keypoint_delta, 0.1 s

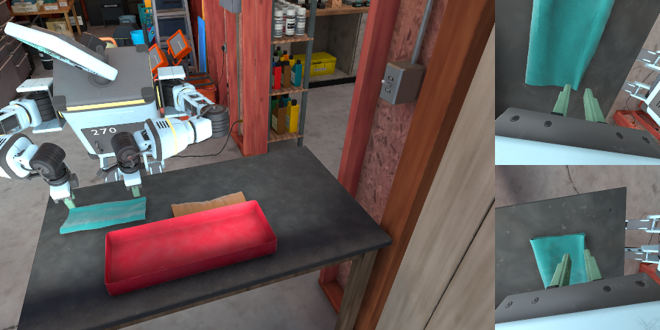R -580 711 831, -10 96 27, -34 -28 90, 25. L -385 714 892, -11 96 25, -33 -27 90, 25. Base. Camera 782, 0 57 82, 100 0 0

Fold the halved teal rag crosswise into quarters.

R524490496511503488485505486 L507496513472503477498501478
